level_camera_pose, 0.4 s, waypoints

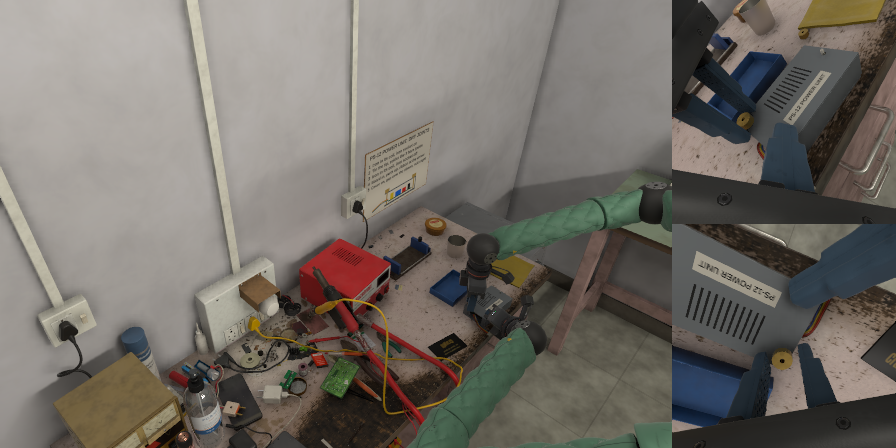R 400 1044 1036, 0 100 0, -20 0 -98, 28. L 449 1046 993, -14 49 86, 76 62 -22, 0. Base. Camera 1095, 0 59 81, 100 0 0
R600761509500600500480500402028 L612761498486549586576562478000 B500500500

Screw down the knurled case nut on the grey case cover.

R600761509500600500480500402014 L612763498486550585576561477000 B500499500
